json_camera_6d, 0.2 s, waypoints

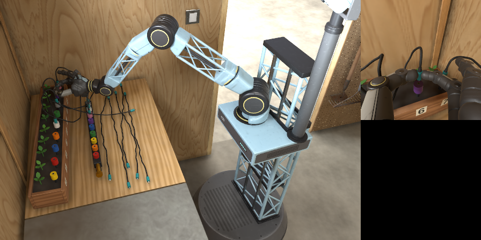R -645 -172 1739, -99 1 15, 10 -66 74, 5, tips 0 -18 158, 30 93 177, 0 10 160, -30 94 177. Base. Camera 2073, 2 -75 -66
{"arm": {"position": [-0.645, -0.172, 1.739], "rotation": [-0.102, -0.749, -0.654, 0.103, -0.662, 0.742], "gripper": 0.005, "thumb": [0.000, -0.018, 0.158], "index": [0.030, 0.093, 0.177], "middle": [0.000, 0.010, 0.160], "ring": [-0.030, 0.094, 0.177]}, "base": [0.000, 0.000, 0.000]}

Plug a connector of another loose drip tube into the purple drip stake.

{"arm": {"position": [-0.646, -0.166, 1.743], "rotation": [-0.107, -0.745, -0.658, 0.102, -0.666, 0.738], "gripper": 0.000, "thumb": [0.000, -0.005, 0.151], "index": [0.030, 0.093, 0.177], "middle": [0.000, -0.010, 0.147], "ring": [-0.030, 0.094, 0.176]}, "base": [0.000, 0.000, 0.000]}
